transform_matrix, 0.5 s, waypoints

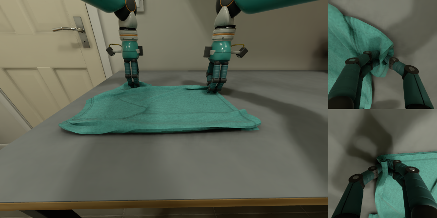R 574 -174 18, -2 1 -100, -100 -1 2, 4, tips 0 -7 146, 12 13 147, -12 13 147. L 628 117 19, 0 -1 -100, 100 2 0, 8, tips 0 12 146, 12 -14 147, -12 -12 147. Base. Head 0 32. Camera 188 0 161, 85 0 -52, 0 -100 0
right matrix: 0.014 -1.000 -0.024 0.574 -1.000 -0.014 0.006 -0.174 -0.006 0.024 -1.000 0.018; gripper: 0.004; thumb: 0.000 -0.007 0.146; index: 0.012 0.013 0.147; middle: -0.012 0.013 0.147
left matrix: -0.015 1.000 -0.002 0.628 1.000 0.015 -0.009 0.117 -0.009 -0.003 -1.000 0.019; gripper: 0.008; thumb: 0.000 0.012 0.146; index: 0.012 -0.014 0.147; middle: -0.012 -0.012 0.147
base: 0.000 0.000 0.000
head: 0.001 0.550

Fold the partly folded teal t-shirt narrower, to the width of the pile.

right matrix: 0.012 -1.000 -0.021 0.575 -1.000 -0.012 0.004 -0.174 -0.005 0.021 -1.000 0.014; gripper: 0.000; thumb: 0.000 0.019 0.131; index: 0.012 -0.010 0.138; middle: -0.012 -0.010 0.137
left matrix: -0.016 1.000 -0.002 0.627 1.000 0.016 -0.007 0.117 -0.007 -0.002 -1.000 0.015; gripper: 0.000; thumb: 0.000 0.009 0.145; index: 0.012 -0.004 0.146; middle: -0.012 -0.002 0.146
head: -0.002 0.548
